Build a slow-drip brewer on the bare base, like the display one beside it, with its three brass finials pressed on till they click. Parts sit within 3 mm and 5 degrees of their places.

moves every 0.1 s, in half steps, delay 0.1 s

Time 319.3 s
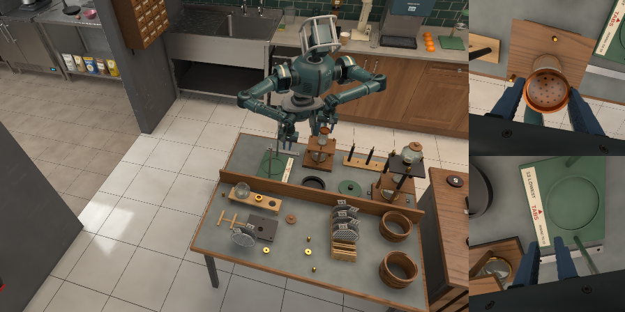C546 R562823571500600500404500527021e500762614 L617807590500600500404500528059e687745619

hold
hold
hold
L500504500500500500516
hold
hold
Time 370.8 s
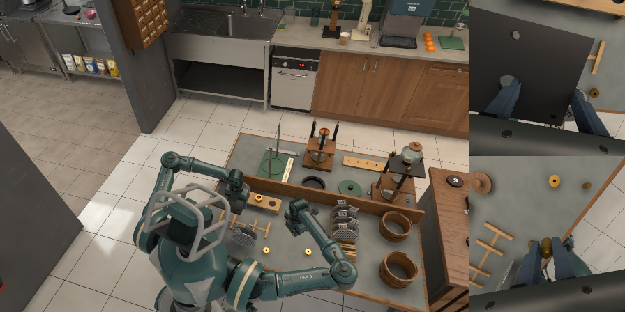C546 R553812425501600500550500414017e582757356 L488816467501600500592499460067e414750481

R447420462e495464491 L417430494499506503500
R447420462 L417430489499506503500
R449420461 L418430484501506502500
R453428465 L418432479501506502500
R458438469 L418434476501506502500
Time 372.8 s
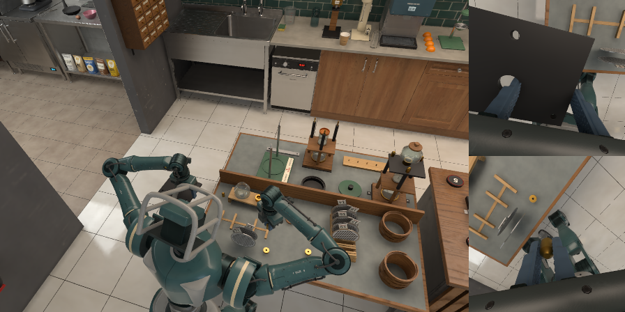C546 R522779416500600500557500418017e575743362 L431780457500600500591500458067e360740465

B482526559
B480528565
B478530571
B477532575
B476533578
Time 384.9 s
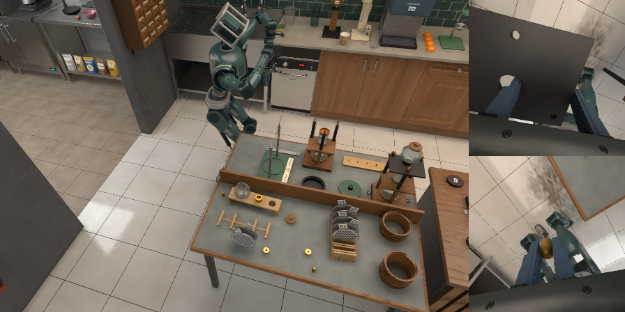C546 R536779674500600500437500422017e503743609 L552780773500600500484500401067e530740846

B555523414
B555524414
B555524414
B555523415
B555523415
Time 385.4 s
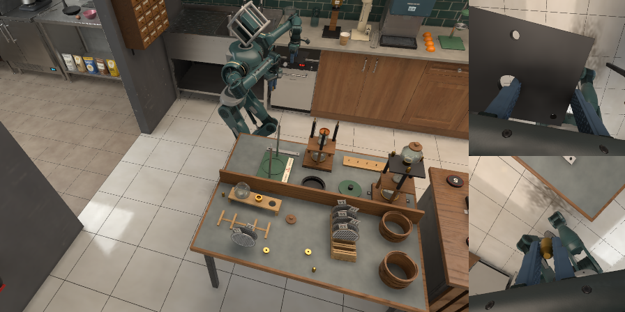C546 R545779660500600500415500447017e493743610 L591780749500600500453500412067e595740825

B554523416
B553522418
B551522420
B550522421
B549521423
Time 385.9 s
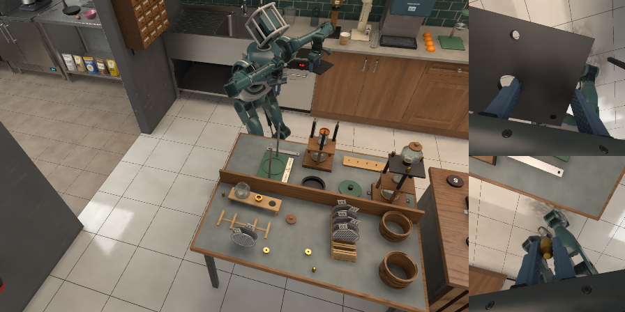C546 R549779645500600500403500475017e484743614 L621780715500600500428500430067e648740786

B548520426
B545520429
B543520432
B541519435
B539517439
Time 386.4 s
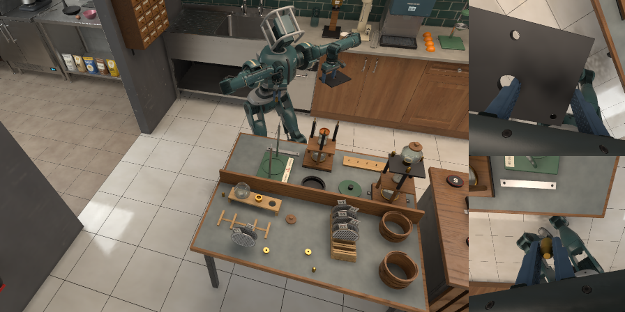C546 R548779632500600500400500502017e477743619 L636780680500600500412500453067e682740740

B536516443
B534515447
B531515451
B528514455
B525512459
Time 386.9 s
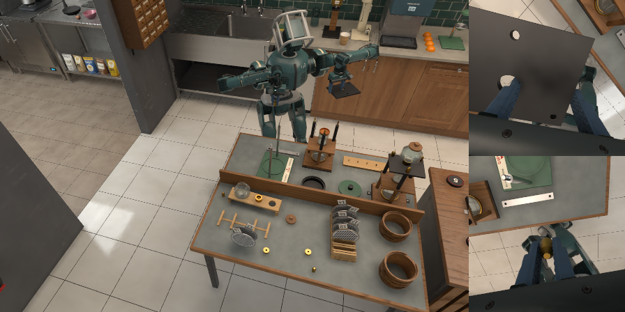C546 R546779621500600500403500523017e473743624 L641780650500600501404500472067e699740699

B523510464
B520509469
B516508474
B513507479
B510505484
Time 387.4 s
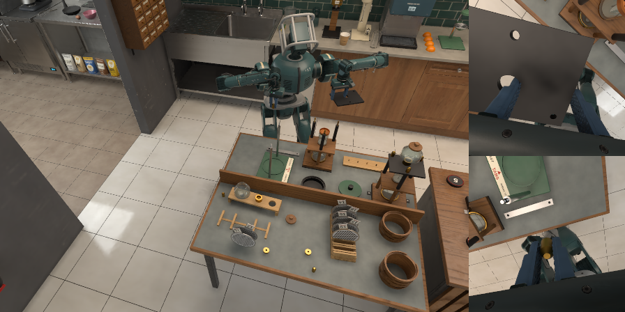C546 R543779616500600500406500535017e471743628 L641780633500600501401500483067e705740672

B507504489
B503502495
hold
hold
hold
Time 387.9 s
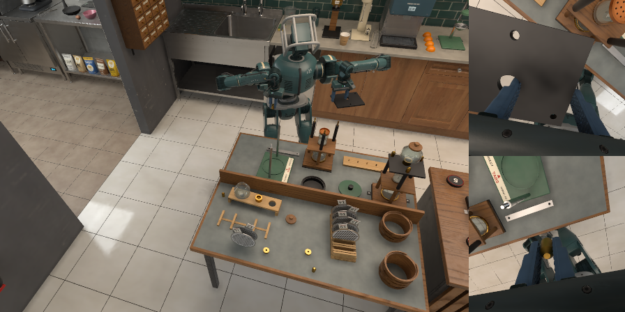C546 R542779615500600500407500537017e471743629 L641780630500600500401500486067e706740665

hold
L481502477500506500500
L460504453500514500500
L442508430500518500500
L431508421500520500500
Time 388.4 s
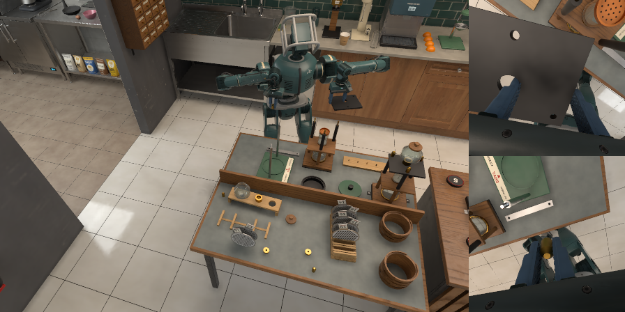C546 R542779615500600500407500537017e471743629 L635781623500600501400500493067e703739659

L428508416500522500500e429486421
L428508416500524500500e426490428
L430510417500524500500e424498432
L430510417500522500500e421504438
L435508421498520500500e422506446
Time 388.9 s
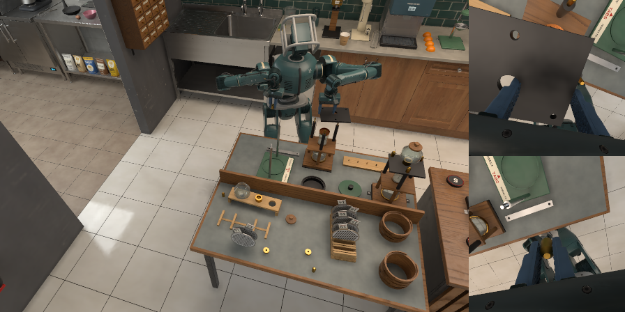C546 R542779615500600500407500537017e471743629 L614784598500600502401499516067e679737635

L442506430498518500500e429506457
L456504448500514500500
L472504466500510500500
L486502482
L497498494
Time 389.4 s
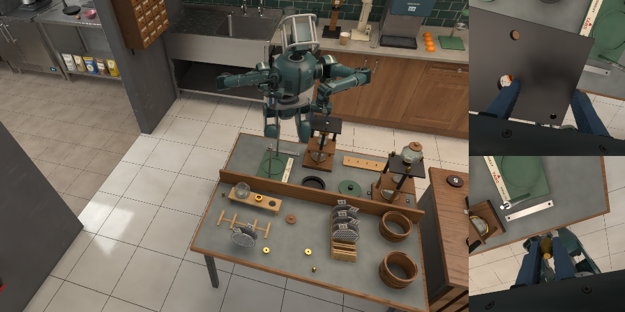C546 R542779615500600500407500537017e471743629 L604786586500600503404499527067e666739628

hold
hold
hold
L504506515498500500500
L508512531
L510514534498502500500
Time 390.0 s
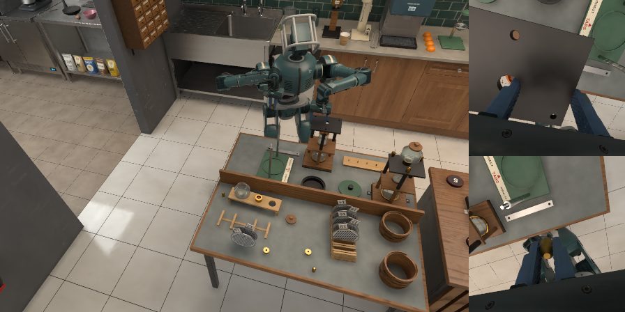C546 R542779615500600500407500537017e470743629 L604786588500600501404499527067e667739628

L507510525
L504506515
L501502506500500500500
hold
hold
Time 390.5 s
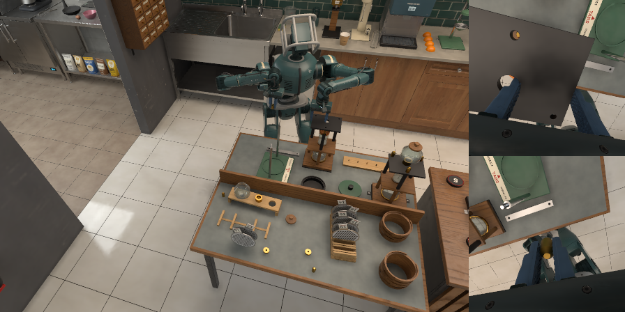C546 R542779615500600500407500537017e470743629 L605788593499600501404499528067e671740629

hold
L500504498
L498510498
L498514500
L500514500
L500508500500498500500
hold
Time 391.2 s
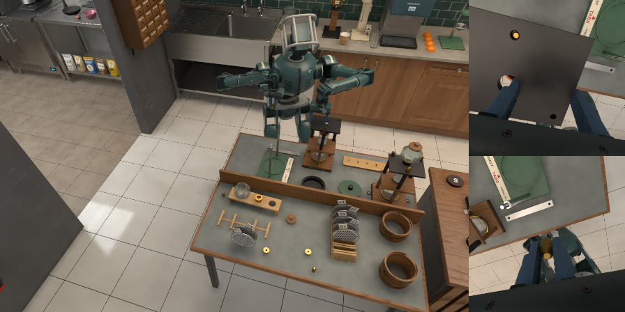C546 R542779615500600500407500537017e471743629 L605791592500600501404499528067e671741629

hold
L500512500
L500526500
L502534500
L500530500
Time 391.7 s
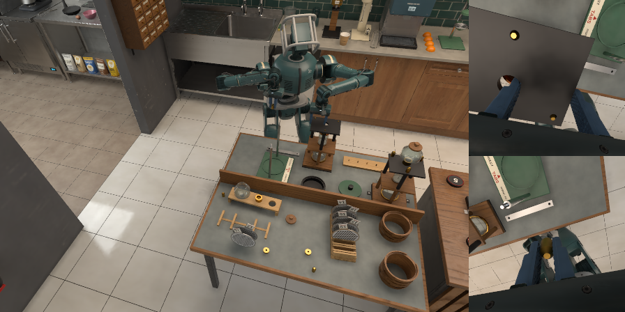C546 R542779615500600500407500537017e471743629 L605795592499600501404499527067e672743628

L500518500
hold
hold
L500504500500500500512
hold
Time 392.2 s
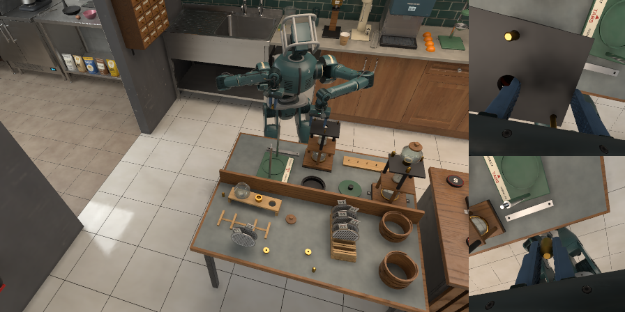C546 R542779615500600500407500537017e471743629 L605798592499600501404499527067e672744628

hold
hold
hold
hold
L500486498
L500460500e495478505
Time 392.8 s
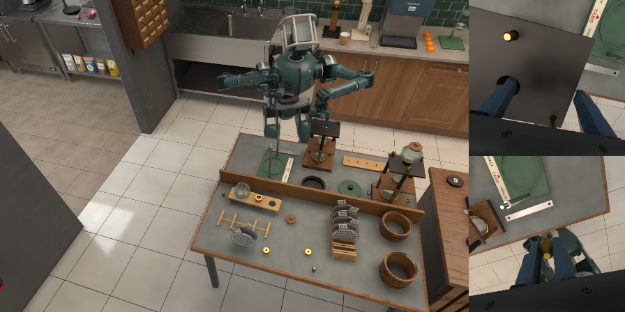C546 R542779615500600500407500537017e471743629 L605798592499600501404499527079e672745628

L502434502e497464512
L502414502e492458513
R513498492 L514414514
R535498478500498500500 L534428535
R561498463 L554456553500498500500
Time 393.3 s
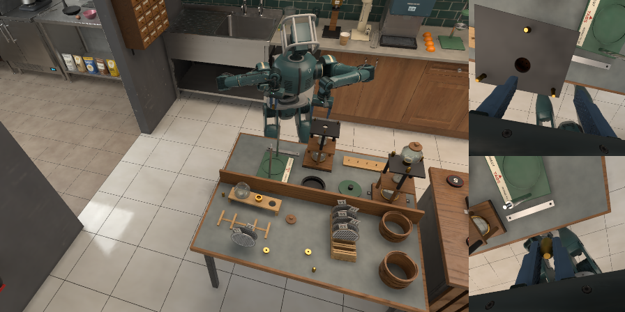C546 R544779614500600500407500537017e471742628 L607779595499600501404499527079e672736631

R579498451500498500500 L564486565
R588498445500496500500 L568508569500498500500
R590498443 L570514571500498498500e575510560
R590496445498496500500 L570516571500498498500e570510565
R590496445498496500500 L570516571
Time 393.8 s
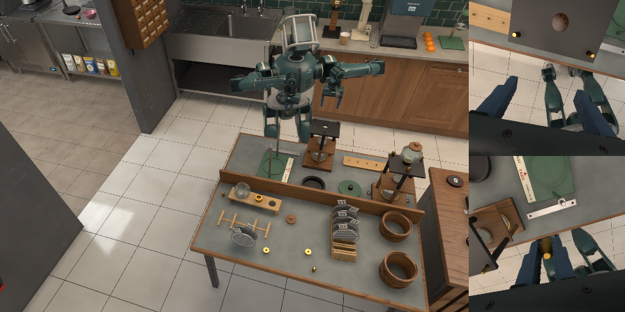C546 R566778600500600501406499534017e491738615 L625777612500600500403500526079e690736644

R590496445498496500500 L566514567500498500500
R588496443e593490480 L559512560
R588496443498496500500e597492486 L546510548500498498500
R588496443e602498489 L532508534
R588498445500496500500e605504495 L518504518502498500500
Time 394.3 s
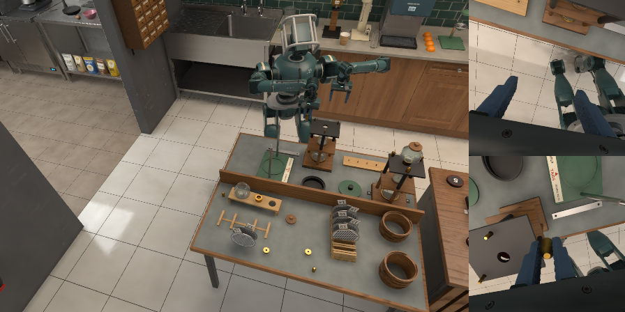C546 R591777585499600500405499531017e517736607 L640780628500600499403500524079e705742662

R588498445e612506504 L507502507
R579506448498496498500
R566520458
R544530471498498500500
R520532486498498500500
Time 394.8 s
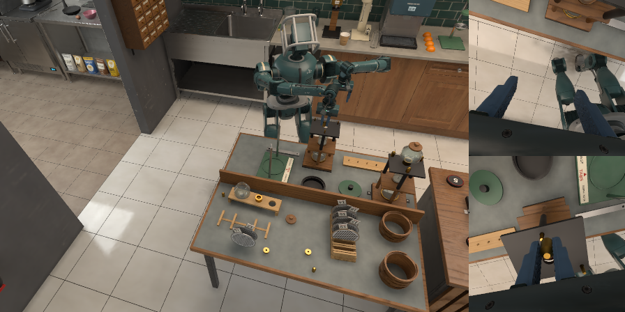C546 R611780572500600501404499528017e545739608 L642781630500600500403500523079e707743665

R503524494
R498510498
hold
hold
hold
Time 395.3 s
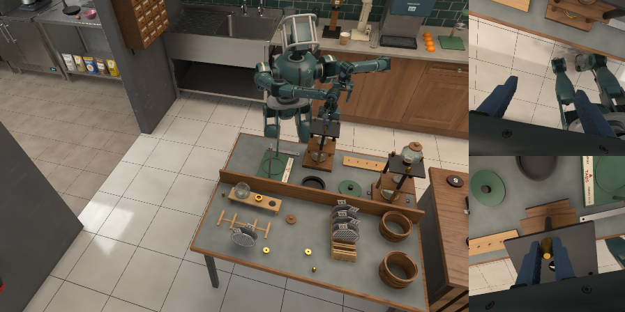C546 R613784571500600500404500528017e548742608 L642781630500600500403500523079e707743665

hold
hold
hold
R498500502
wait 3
R503506506
R506512515
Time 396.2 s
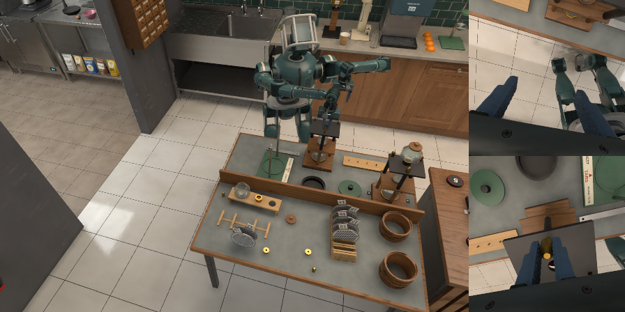C546 R612784572500600500404500528017e548742608 L642781630500600500403500523079e707743665

R506512517
R504508513
hold
R500502502
hold
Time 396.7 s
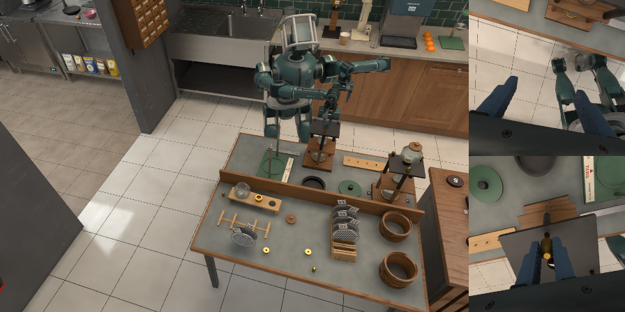C546 R614787575500600500404500528017e547742607 L642781630500600500403500523079e707743665

R500500500
hold
hold
R502510500
R502520502498500502500
R500532502
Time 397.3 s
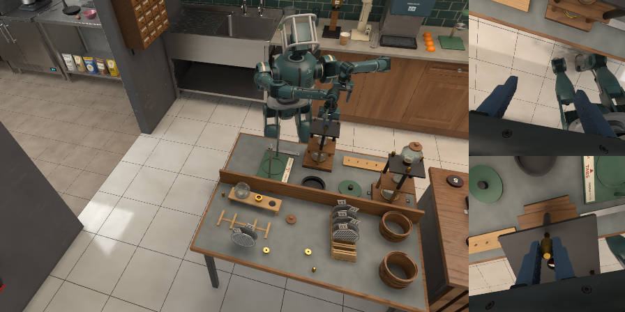C546 R614787575500600500404500528017e547743607 L642781630500600500403500523079e707743665

R498536500
R500526500e496506498
hold
R500504500
hold
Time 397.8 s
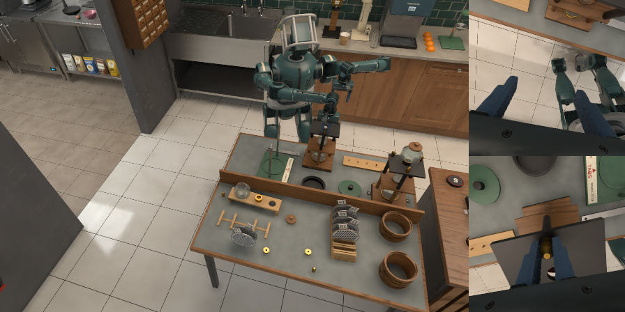C546 R614793575499600499404500528017e546745606 L642781630500600500403500523079e707743665

R500506498
R500512500
R500520500
R500528498
R500536498
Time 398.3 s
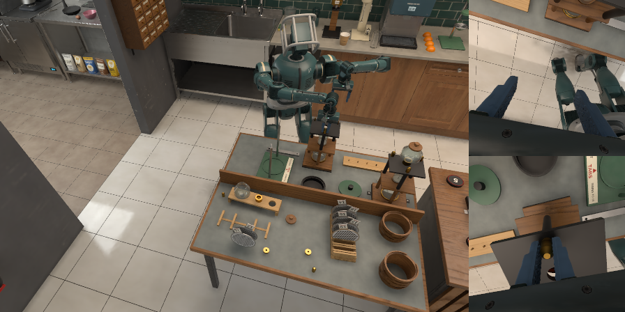C546 R614794575500600499404500528017e546745606 L642781630500600500403500523079e707743665

R500536500
hold
hold
hold
R500516498
R500508498
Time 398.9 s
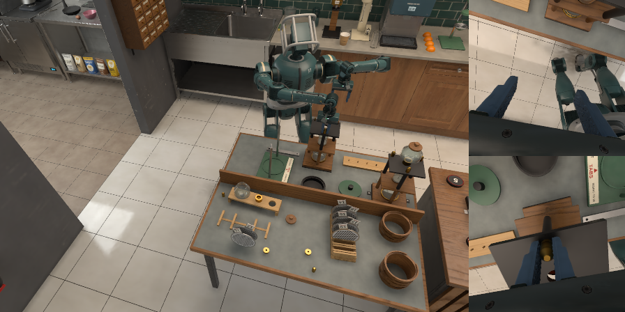C546 R614795575500600498404500528017e545746606 L642781630500600500403500523079e707743665

R500498500
R500490500
R500488500
hold
hold
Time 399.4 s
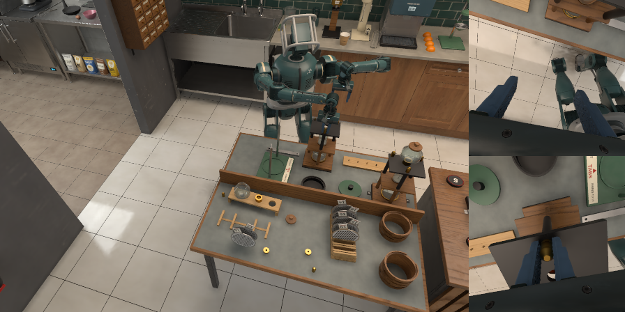C546 R614794575499600499404499528017e546745606 L642781630500600500403500523079e707743665

hold
R500508500
R500516500
hold
R500502500500500500516
